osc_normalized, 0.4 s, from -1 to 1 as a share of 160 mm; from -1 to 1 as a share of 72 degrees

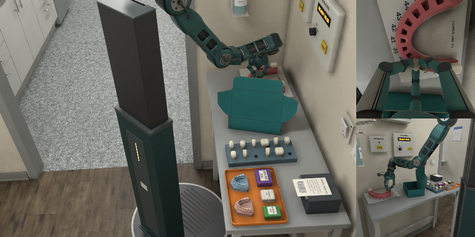R 534 -43 80, 16 7 -99, 18 -98 -4, 14, tips 0 -15 152, 13 8 152, -13 8 152. Base. Camera -745 -1003 1135, 48 60 -63, 74 -67 -7

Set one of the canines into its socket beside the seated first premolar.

[-0.003, 0.001, -0.087, 0.000, 0.000, 0.000, 1.00, 0.000, 0.000, 0.000, 0.000, 0.000, 0.000, 0.000, 0.000, 0.000, 0.000, 0.000, 0.000]
